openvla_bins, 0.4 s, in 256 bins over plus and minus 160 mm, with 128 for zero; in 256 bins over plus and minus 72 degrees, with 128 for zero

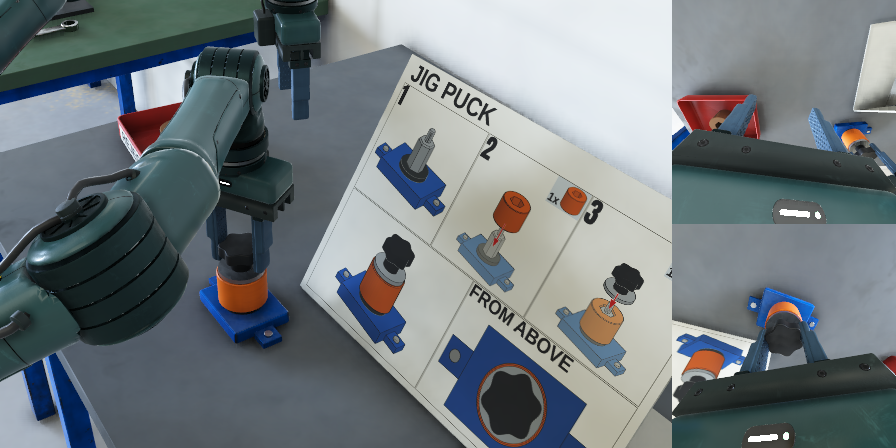R -105 32 949, -2 81 59, -91 -26 33, 41. L -55 -167 1115, -1 81 59, 25 57 -78, 74. Base. Camera 1520, 2 -81 -59

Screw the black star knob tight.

128 128 128 127 197 178 73 128 128 128 128 128 128 172 128 128 128
